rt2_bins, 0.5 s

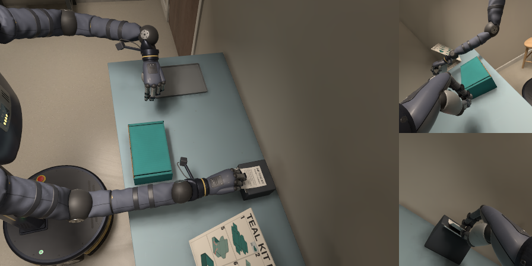R 774 -238 955, 77 1 -64, 64 0 77, 0, tips 15 44 123, 23 55 124, 6 55 124, -10 42 59, -22 41 53. L 521 134 985, -9 -24 -97, -4 97 -24, 0, tips 15 -39 123, 24 -48 125, 6 -48 124, -10 -42 61, -22 -40 55. Camera 429 -512 1873, 24 45 -86, 96 -25 14

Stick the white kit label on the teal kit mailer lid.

0 80 128 172 128 128 128 255 129 133 126 128 126 127 128 127 127 129 129 127 129 128 127 128 128 128 128 128 128 255 128 128 128 128 128 128 128 128 128 128 128 128 128 128 128
